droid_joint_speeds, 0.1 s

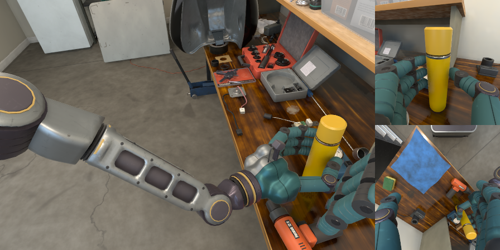R joints -5 36 -1 96 -25 52 -70, 709 -191 349, 0 0 -100, 0 100 0, 202, tips 0 -119 232, 37 116 235, 0 116 235, -37 116 235. L joints 28 91 29 78 -48 -49 60, 995 1 142, 91 -40 -8, -40 -92 0, 56, tips 0 45 232, 37 -40 235, 0 -40 235, -37 -40 235. Torso joints 233. Camera 443 -58 689, 53 54 -66, 64 -76 -11

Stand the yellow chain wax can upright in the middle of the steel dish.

[0.00, 0.00, 0.00, 0.00, 0.00, 0.00, 0.00, 0.00, 0.000, 0.000, 0.000, 0.000, 0.000, 0.000, 0.000, 0.000, 0.000, 0.000, 0.000, 0.000, 0.00, 0.00, 0.00, 0.00, 0.00, 0.00, 0.00, 0.74, 0.000, -0.024, -0.008, 0.000, -0.031, 0.001, 0.000, -0.030, 0.001, 0.000, -0.029, 0.001, 0.000]
